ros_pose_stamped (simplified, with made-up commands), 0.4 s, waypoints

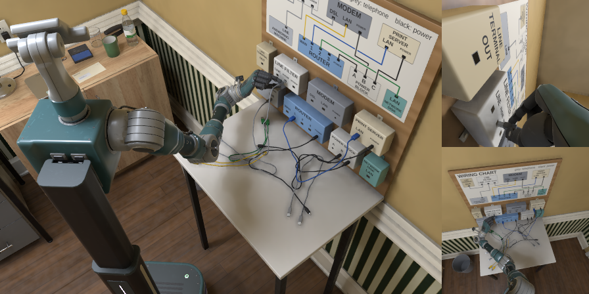R 519 -525 258, -21 -98 -4, 0 -4 100, 0, tips 14 35 125, 16 55 126, 7 45 63, -10 43 56, -22 42 51. Base. Camera -626 -485 1248, 64 11 -76, 8 -99 -8
pose: {position: {x: 0.5191, y: -0.5247, z: 0.2584}, orientation: {x: 0.716, y: -0.073, z: -0.074, w: 0.690}}
gripper: {position: 0.0000}
thumb: {thumb_x: 0.0140, thumb_y: 0.0352, thumb_z: 0.1251}
index: {index_x: 0.0160, index_y: 0.0551, index_z: 0.1263}
middle: {middle_x: 0.0067, middle_y: 0.0450, middle_z: 0.0628}
ring: {ring_x: -0.0103, ring_y: 0.0428, ring_z: 0.0558}
little: {little_x: -0.0218, little_y: 0.0418, little_z: 0.0511}
base: {forward: 0.0000, left: 0.0000, turn_left: 0.000}

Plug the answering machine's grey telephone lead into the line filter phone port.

pose: {position: {x: 0.5192, y: -0.5246, z: 0.2584}, orientation: {x: 0.716, y: -0.073, z: -0.074, w: 0.690}}
thumb: {thumb_x: 0.0153, thumb_y: 0.0477, thumb_z: 0.1206}
index: {index_x: 0.0179, index_y: 0.0416, index_z: 0.1215}
middle: {middle_x: 0.0067, middle_y: 0.0445, middle_z: 0.0631}
ring: {ring_x: -0.0105, ring_y: 0.0425, ring_z: 0.0559}
little: {little_x: -0.0212, little_y: 0.0411, little_z: 0.0514}
base: {forward: -0.0001, left: 0.0001, turn_left: 0.000}
